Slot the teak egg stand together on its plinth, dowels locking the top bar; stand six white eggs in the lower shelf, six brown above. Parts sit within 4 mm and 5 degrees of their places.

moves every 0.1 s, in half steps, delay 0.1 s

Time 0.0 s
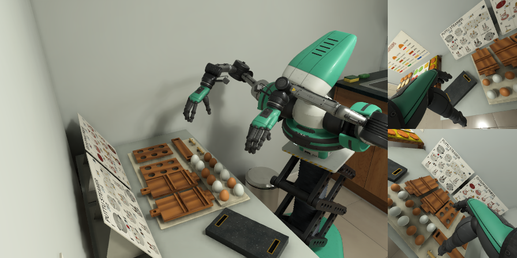C527 R502640561501600500422501437096t515488623i521606624m504606625r487607622l472604602e559611649 L555635483501600500578500563096t515512623i521394624m504394625r487393622l472396602e636605442

hold
L510490488
L526478468
L542464451
L552456440
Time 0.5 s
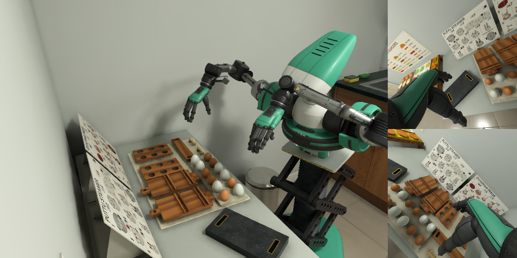C527 R501640561501600500422501437096t515488623i521606624m504606625r487607622l472604602e559611649 L558632479501600500578500563096t515512623i521394624m504394625r487393622l472396602e639605440

L555454436
L555454436e568504483
L546460445e555502490
L535470459e541504492
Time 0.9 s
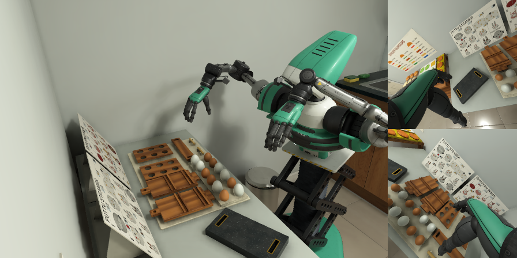C527 R501640561501600500422501437096t515488623i521606624m504606625r487607622l472604602e559611649 L570623466500600500578500563096t515512623i521394624m504394625r487393622l472396602e652606436

L521484476e523502497
L508492489
hold
hold
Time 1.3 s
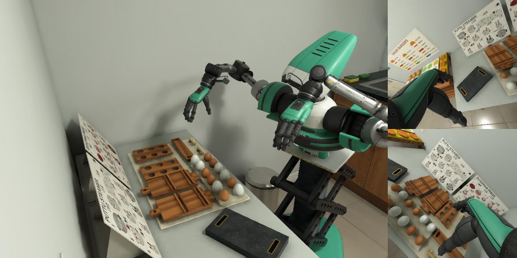C527 R502640561501600500422501437096t515488623i521606624m504606625r487607622l472604602e559611649 L573620461501600500578499563096t515512623i521394624m504394625r487393622l472396602e658607435

hold
B503500506
B511500520
B520499536
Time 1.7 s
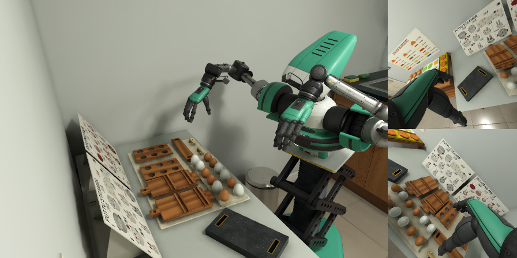C527 R501640557500600500424500435096t515488623i521606624m504606625r487607622l472604602e556611646 L575619459501600499576500565096t515512623i521394624m504394625r487393622l472396602e660606435

B526499545
B526500546
B520500536
B510500520
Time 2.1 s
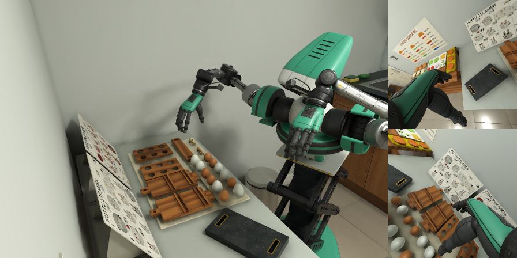C527 R493641532501600501432501426096t515488623i521606624m504606625r487607622l472604602e538611629 L578620443501600500568499574096t515512623i521394624m504394625r487393622l472396602e667607431

hold
hold
hold
hold
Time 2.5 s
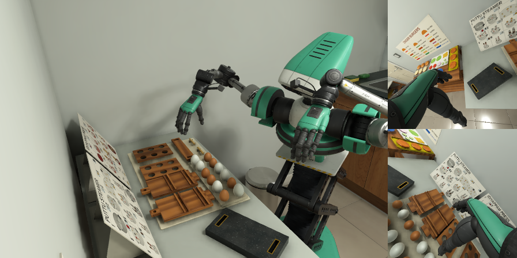C527 R494640531501600500433500426096t515488623i521606624m504606625r487607622l472604602e537611627 L580619444501600500567500574096t515512623i521394624m504394625r487393622l472396602e668606431

hold
hold
hold
hold
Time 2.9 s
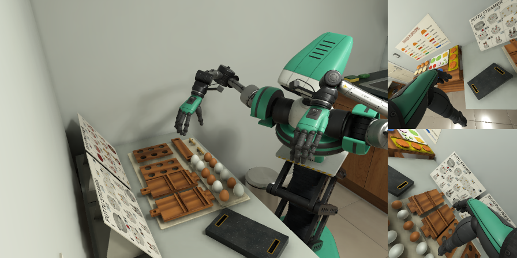C527 R493640530501600500433501426096t515488623i521606624m504606625r487607622l472604602e536611627 L580620443501600500567499574096t515512623i521394624m504394625r487393622l472396602e668606431

hold
hold
Rt502501500i500501499
Rt527518502i501506497m500506499r500502499
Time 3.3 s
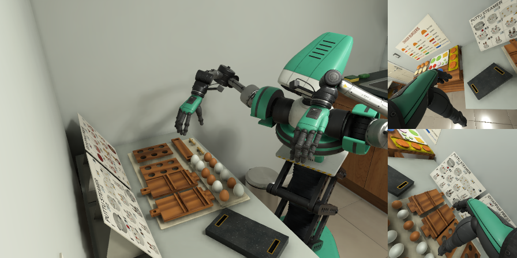C527 R493640531501600500433501426096t516488623i521606624m504606625r487607622l472604602e537611627 L580620443501600500567499574096t515512623i521394624m504394625r487393622l472396602e668606431

Rt554548492i503523488m500519496r499511496l498503498
Rt555575473i504530481m500533488r497525488l495507495
Rt523587456i504526480m500533484r496528484l491514489
Rt488570459m501521486l491515486
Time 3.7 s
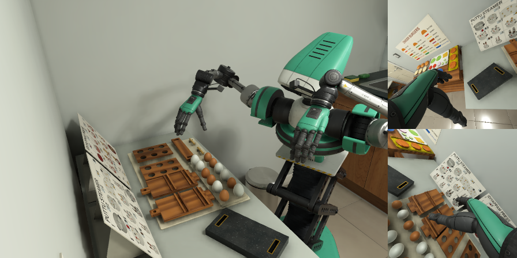C527 R493640531501600500433501426059t580564598i525635606m504640614r485631610l467610598e537611627 L580620443501600500567499574096t515512623i521394624m504394625r487393622l472396602e668606431

Rm501510491r498510491l493511489
Rt489512493i500499501m500506494r499505495
Rt495497504i495482515m499488509r500498501l499502498
Rt494483511i491451527m499442520r501466518l501486510
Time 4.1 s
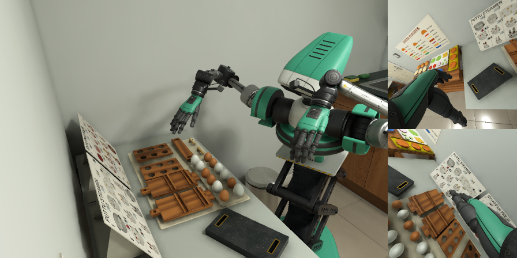C527 R493640531501600500433501426029t561601576i526639602m504650605r483641602l461620589e537611627 L580620443501600500567499574096t515512623i521394624m504394625r487393622l472396602e668606431

Rt485469512i491423522m501404495r505419508l508446514
Rt474459503i497428507m502417459r507409467l515424487
Rt470461494m501457455r505441449l513441460
Rt480475493l512476462
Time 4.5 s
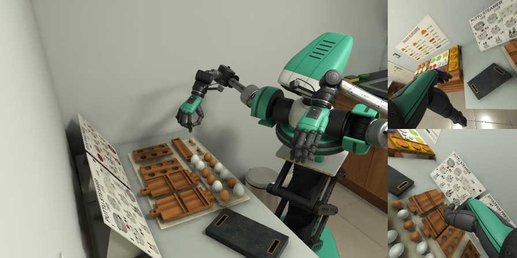C527 R493640531501600500433501426000t533558586i517552626m505546584r490541582l475541581e537611627 L580620443501600500567499574096t515512623i521394624m504394625r487393622l472396602e668606431

Ri500496499
Rt496497498i500497499m501499495r500500494l501499494
Rt498498499i500498500l500501496
R495500503500498500500l500501497
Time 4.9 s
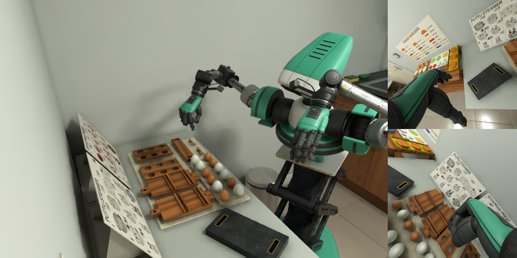C527 R493640531501600500433501426000t523546581i517548624m506543576r490540567l478538562e537611627 L580620443501600500567499574096t515512623i521394624m504394625r487393622l472396602e668606431

R485504510501496497500t498498499m500500499
R472508516503492496500i500501500
R461512525504488494500t499500500i500501500e486524498
R450520530505482493500e480534497
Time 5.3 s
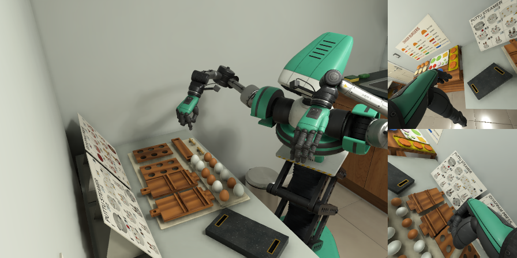C527 R489641533502600502436503423000t521544580i518546624m506543575r490540566l478539560e536612627 L580620443501600500567499574096t515512623i521394624m504394625r487393622l472396602e668606431

R444530535504478491500e480536497
R440540540504472491500i500502501e475540490
R436548542503468492500e474542489
R436560542503462492500e470540482
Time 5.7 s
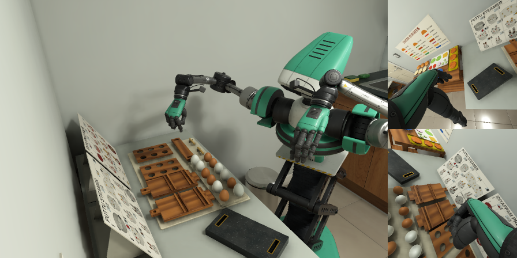C527 R477648541509599505451509413000t521544580i518546624m506543575r490540566l478539560e532620626 L580620443501600500567500574096t515512623i521394624m504394625r487393622l472396602e668606431

R437570539501458493500i499501500e471540479
R442576536499456494500e469540475
R448578531496454497500e468538474
R453578526494452501500
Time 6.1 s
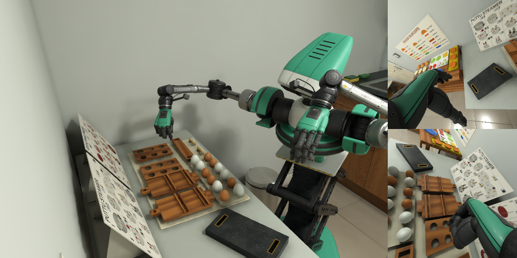C527 R465663549512599508480510403000t521544580i518546624m506543575r490540566l478539560e525628622 L580620443501600500567499574096t515512623i521394624m504394625r487393622l472396602e668607431

R458576524493454504500
R464570521493456504500
R470562516492458506500e474520466
R472552512491462509500e477512469
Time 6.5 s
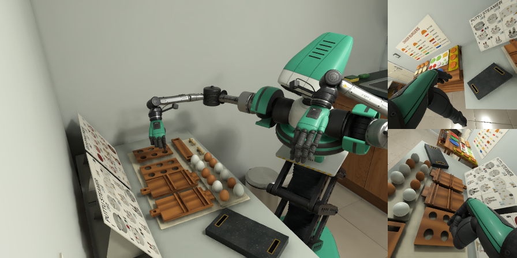C527 R456679553509599506513504401000t521544580i518546624m506543575r490540566l478539560e519635614 L580620443501600500567500574096t515512623i521394624m504394625r487393622l472396602e668606431

R476538510492468511500e485506474
R482532509493474508500e485506476
R486522507495480507500
R489514505496486506500
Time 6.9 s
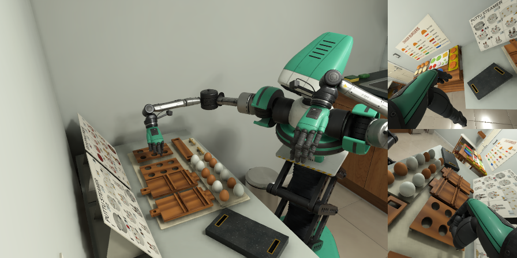C527 R452687555502600501534500406000t521544580i518546624m506543575r490540566l478539560e516637608 L580620443501600500567500574096t515512623i521394624m504394625r487393622l472396602e668606431

R495508503499492503500
R498502501
hold
hold
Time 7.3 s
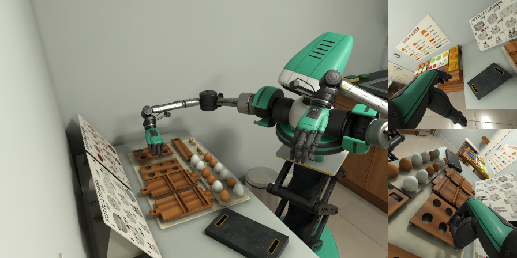C527 R450689556500600500539500408000t521544580i518546624m506543575r490540566l478539560e514638606 L580620443501600500567499574096t515512623i521394624m504394625r487393622l472396602e668606431

R495526498
R489552497501498502500
R487560497
R490550498
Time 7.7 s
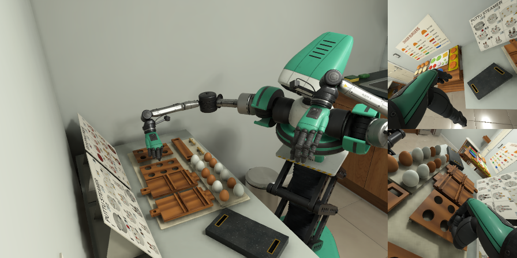C527 R449697555500600500540500408000t521544580i518546624m506543575r490540566l478539560e513640603 L580620443501600500567499574096t515512623i521394624m504394625r487393622l472396602e668606431

R494536505
R496524509
R495512516
R492504520
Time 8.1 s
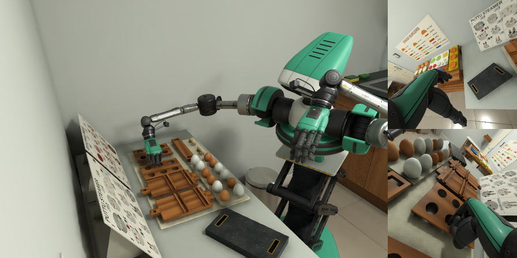C527 R448703557500600500540500408000t521544580i518546624m506543575r490540566l478539560e512642601 L580620443501600500567499574096t515512623i521394624m504394625r487393622l472396602e668606431

R490500521
R490500521
R493498517
R497498511
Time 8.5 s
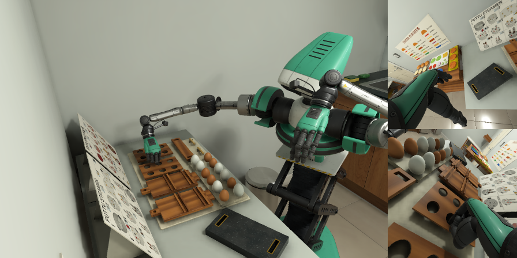C527 R446703561500600500540500408000t521544580i518546624m506543575r490540566l478539560e512642600 L580620443501600500567499574096t515512623i521394624m504394625r487393622l472396602e668606431

R501496502
R504494494
R504480491
R504464491
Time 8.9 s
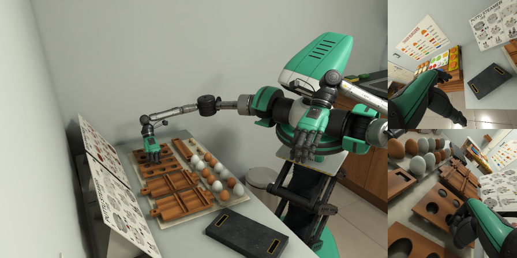C527 R446701561500600500540501408000t521544580i518546624m506543575r490540566l478539560e512642600 L580620443501600500567499574096t515512623i521394624m504394625r487393622l472396602e668606431

R508444485
R510434479
R511436478e504476512
R510448479
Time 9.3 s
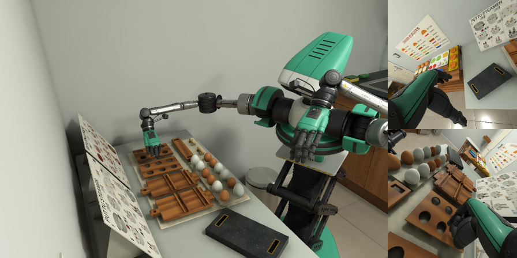C527 R447691557499600500540501408000t521544580i518546624m506543575r490540566l478539560e513639602 L580620443501600500567499574096t515512623i521394624m504394625r487393622l472396602e668606431

R505470488
R503488496
hold
R500500500
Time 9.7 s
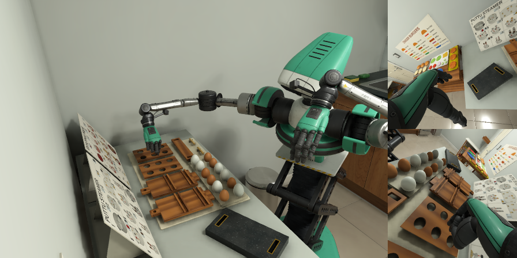C527 R448685555499600500540501408000t521544580i518546624m506543575r490540566l478539560e513637603 L580620443501600500567499574096t515512623i521394624m504394625r487393622l472396602e668607431

hold
Rt499501507i498515504m500501504r500500501
Rt497488531i497542504m499512524r500500513l500499506
Rt497461541i498567492m497546539r498525542l499507529
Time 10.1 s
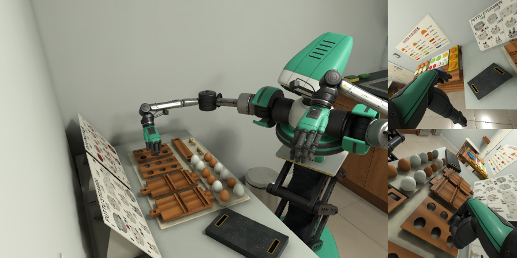C527 R448685555500600500540500408000t520544592i515563628m506545583r490539570l478538561e513637603 L580620443501600500567499574096t515512623i521394624m504394625r487393622l472396602e668607431

Rt496431523i502566480m498577528r496562546l495542544
Rt495434498i505542480m499572506r497588519l493581520
Rt498460487r500565495l494573495
Rt499483488i504506495m501515494r501531489
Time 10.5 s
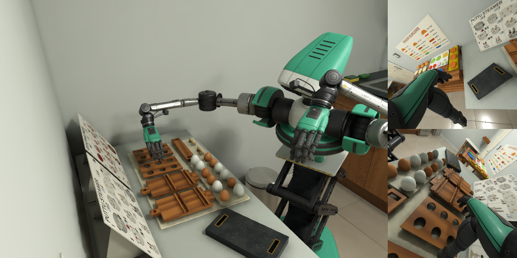C527 R448685555500600500540500408096t515475616i518626610m504623612r486614613l472600602e513637603 L580620443501600500567499574096t515512623i521394624m504394625r487393622l472396602e668607431

Ri502502498r501509495l499511490
Rl499506493
R504498495t501503503i500497503m500498502r500497503l501499501
R516496469501500497500t501505505i500495504m500495504r500494505l501498502
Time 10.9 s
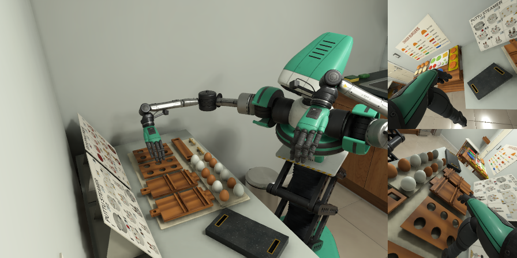C527 R448685555500600500540500408096t514464607i521630607m504630608r487631605l470623585e513637603 L580620443501600500567499574096t515512623i521394624m504394625r487393622l472396602e668607431

R531492437502500495500i500494505m500495505l501498502
R543490413502500495500t500504503i500495504m500495504r500496503l501498502
R547490404503500492500t500501500i500499501m499500500
R549490398502500490500t500508504i500495502m500498500
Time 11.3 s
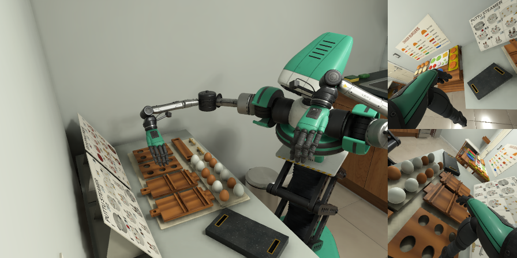C527 R455684541503600502540500408096t515470612i521623613m504624614r488624610l471620589e513637603 L580620443501600500567499574096t515512623i521394624m504394625r487393622l472396602e668607431

R548490397502500490500t500501501i500499500m500499501
R549490398503500489500t500502502i500497502m500498502
R549490398503500487500t500508504i500494503m500496502
R551490397503500487500t500498499i500502499m500499500e487498448
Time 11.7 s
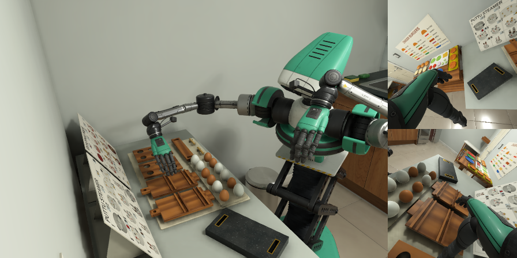C527 R467682517512599504540499408096t515475615i521618615m504622615r488623611l471619590e509638593 L580620443501600500567499574096t515512623i521394624m504394625r487393622l472396602e668606431

R551492397502502490500i500504498m500501500l500500501
R549494398502502490500
R548502401503500487500
R543514408503500487500
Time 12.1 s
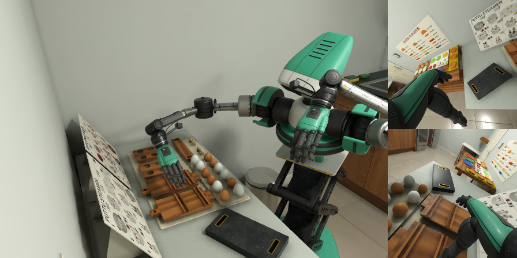C527 R477681499519598506539498408096t515471613i521622613m504623615r488623611l471619590e507638583 L580620443501600500567500574096t515512623i521394624m504394625r487393622l472396602e668606431

R537530423502500490500
R523542452l500501499e499512462
R510546477501500497500
R504530494
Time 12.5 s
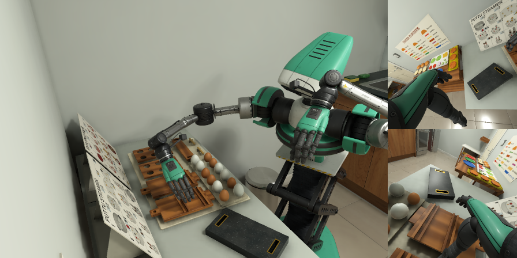C527 R484688485525597508539498408096t515471613i521622613m504623615r488623611l471619590e507641571 L580620443501600500567499574096t515512623i521394624m504394625r487393622l472396602e668606431

hold
hold
hold
R498522501
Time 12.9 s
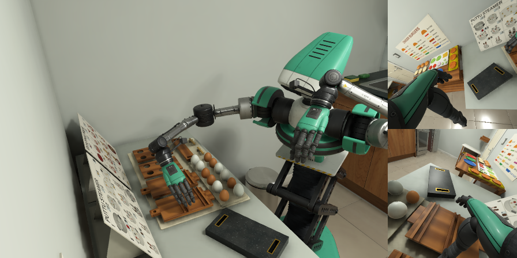C527 R484690484525596508539498408096t515471613i521622613m504623615r488623611l471620590e507642570 L580620443501600500567499574096t515512623i521394624m504394625r487393622l472396602e668606431

R497544499
R499550498
R499542498t500503502i500498502m500497502r500497502l501497503
R500536500498500501500t500505503i500496503m500495504r500495504l501495505
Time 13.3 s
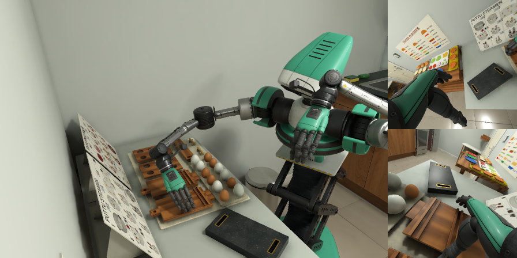C527 R484699484525596508539498408096t515471613i521622613m504623615r488623611l471620590e507645569 L580620443501600500567499574096t515512623i521394624m504394625r487393622l472396602e668606431

R500532500i500495504m500495504l501495505
R500518500i500495504m500495504r500495503l500495504
Rt500498499i500495504m500494504r500495503l500495504
Rt499497498i500498501m500496502r500499500l500495504
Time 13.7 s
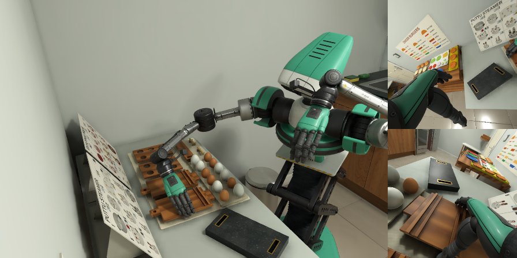C527 R484703484525597508539497408096t516474615i521618618m504617620r488618615l472613596e508648568 L580620443501600500567500574096t515512623i521394624m504394625r487393622l472396602e668606431

Rt499505502i500496501m500498499
Rt499509504i500496501m500500499r500501500
Rt499511505i500495502m500499500l500497502
Ri500494503m500497502
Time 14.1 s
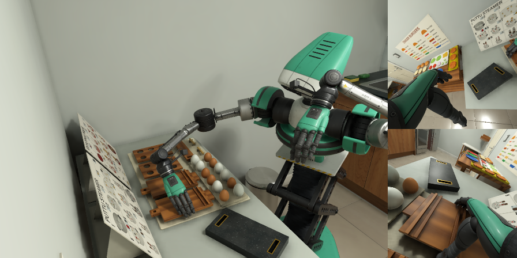C527 R484704484525597507539497408096t516478617i521616618m504616620r487618615l472609599e508648568 L580620443501600500567499574096t515512623i521394624m504394625r487393622l472396602e668606431

Rt499507503i500492504m500494502r500497501l499496503
Rt500508503i500491504m500493502r500496501
Rt500510504i500490504m500493502l499496503
Rt500511504i500490504r500499500 L500498500
R499494503t500512504i500489504m500493502e504498498 L501490502e494502496
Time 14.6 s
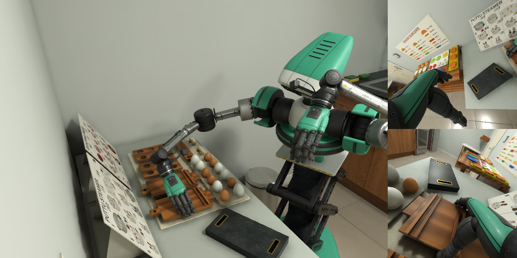C527 R484704484525597507539496408096t516479618i521615619m504614621r487616616l472608600e508648568 L580620443501600500567499574096t515512623i521394624m504394625r487393622l472396602e668606431

R499478503t499514505e510498497 L502476504e487500496
R501460502500502500500e514490493 L502464504e486490498
R501446502t499515505i499487505m500492502e519480488 L504452503498500501500e487478502
R501436502e520470485 L505444504e487472505
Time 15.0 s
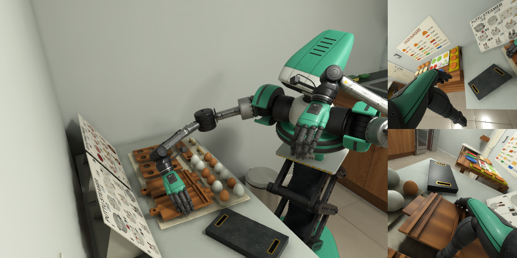C527 R483698484525597507538496408096t516479618i521614619m504614622r487616616l472605602e510646567 L580614444501600500567500574096t515512623i521394624m504394625r487393622l472396602e665604431

R503444501t500518505r500499501l500499500e519468484 L504448503e488470506
R500454500e517466485 L500456500e492470506
R499458498t500519505i500485504m500491501r500497501e516464483 L499460498e496470506
R499458498e516462483 L500460500e495470507
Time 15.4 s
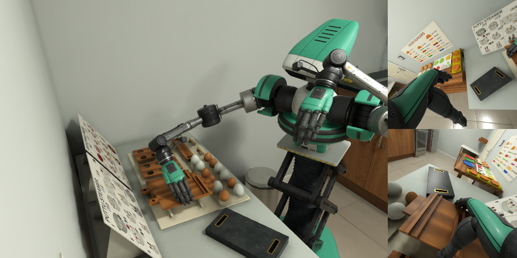C527 R484688484525597507538496408096t516480619i520615620m504614622r487616616l472604602e513641565 L580604444500600499567501574096t515512623i521394624m504394625r487393622l472396602e663599432

R500458500t500520505i500484505m501490501r500496502e517462485 L500462500e496470506
R501460502t499522506i500483506r501497501e515462486 L500462500e496470506
R501460502e515460486 L500462500e496470506
R500458500t499524506i500482506m500489502r500496502e516458483 L500458500e495470507
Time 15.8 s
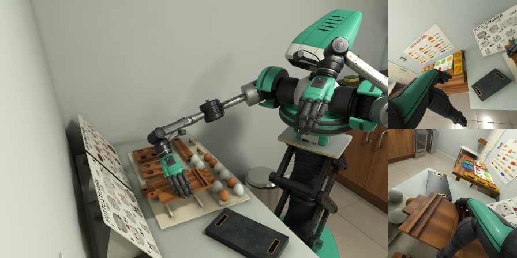C527 R483680484525597507538497408096t517480619i521614619m504614621r487615616l472604602e516633562 L580596444500600499567500574096t515512623i521394624m504394625r487393622l472396602e662593433

R500458500e515456481 L500460500e494470505
R502460499t499526506e517456480 L501460497e494472505
R502458499e516454478 L501462497502500499500e491474505
R500464500r500495502e517452476 L499466498e491476505
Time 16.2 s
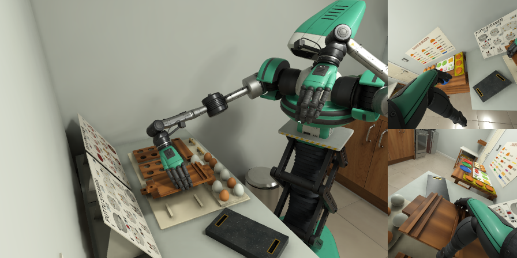C527 R484670484525596507538496408096t516480619i521614620m504614622r487615617l472604602e521621557 L580586444500600499567500574096t515512623i521394624m504394625r487393622l472396602e661585435

R500476500e517456476 L500476500e491484505
Re511478483 L500490500e489500501
Le491510500
R500500500503500501500
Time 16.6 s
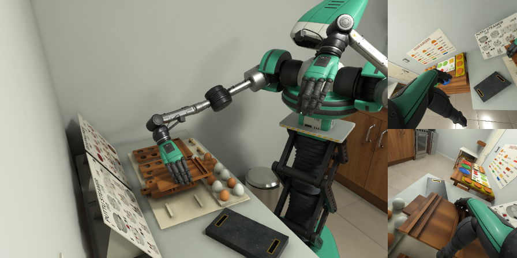C527 R484666484525596507538497408096t516480619i521614620m504614622r487615617l472604602e523616553 L580582444501600500567500574096t515512623i521394624m504394625r487393622l472396602e659585435

hold
hold
R515490490501504511500
R533484476502510521500t498525506r501494502 L503498501
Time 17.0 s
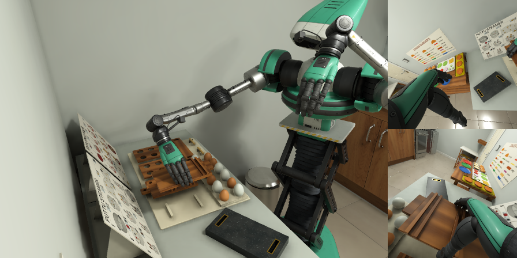C527 R484667484525596508538498408096t516480619i521614620m504614622r487615617l472604602e523616553 L580582443501600500567500574096t515512623i521394624m504394625r487393622l472396602e659585435

R542484472503514528500
R540486473504516529500
R538486474503518532500
R536488475502518535500
